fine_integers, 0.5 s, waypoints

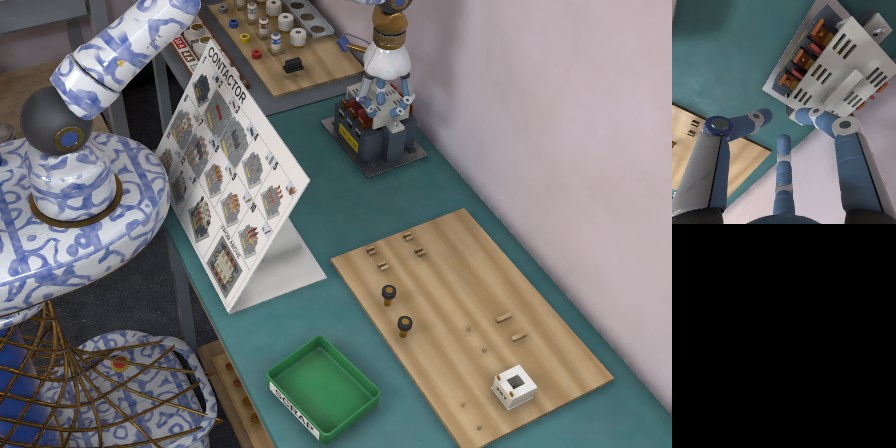R 653 -48 1003, 0 -2 -100, 99 11 0, 31, tips 0 -24 146, 21 12 146, -20 12 146. Base. Camera -54 -1100 2006, 35 59 -73, 88 -47 4
65278,-4778,100300,20921,23279,-153,3143,0,-2378,14642,2070,1163,14625,-2031,1206,14649,0,0,0

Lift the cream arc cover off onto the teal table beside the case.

68838,2487,101105,21859,22416,-63,3049,0,-2309,14639,2017,1166,14617,-2037,1220,14644,30,3,4
